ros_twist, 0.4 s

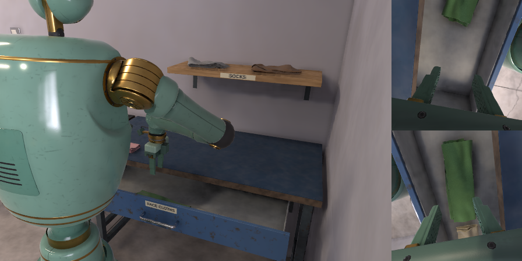R 367 -104 821, 0 5 -100, 100 2 0, 51. L 365 101 830, 0 -5 -100, -100 -1 0, 52. Base. Camera -542 -636 1390, 86 35 -36, 38 -92 2

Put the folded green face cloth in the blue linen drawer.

right_twist: {linear: {x: 0.000, y: 0.001, z: 0.000}, angular: {x: 0.00, y: 0.00, z: 0.00}}
right_gripper: {position: 0.051}
left_twist: {linear: {x: 0.000, y: 0.000, z: 0.000}, angular: {x: 0.00, y: 0.00, z: 0.00}}
left_gripper: {position: 0.052}
cmd_vel: {linear: {x: -0.004, y: 0.236}, angular: {z: 0.004}}
